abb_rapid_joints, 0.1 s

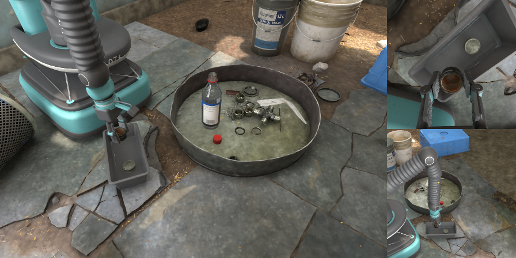R joints 20 49 134 -28 -8 -13, 414 -109 135, 8 2 -100, 37 -93 2, 41. Torso joints 39. Camera 978 -362 725, -47 52 -72, 76 65 -2
MoveAbsJ [19.9,48.9,134.4,-28.4,-7.8,-13.2], vmax, fine, tool0;
g_MoveTo 41.2;
Set_torso [38.7];

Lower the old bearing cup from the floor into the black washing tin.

MoveAbsJ [20.6,49.3,134.6,-31.3,-8.4,-11.4], vmax, fine, tool0;
g_MoveTo 29.4;
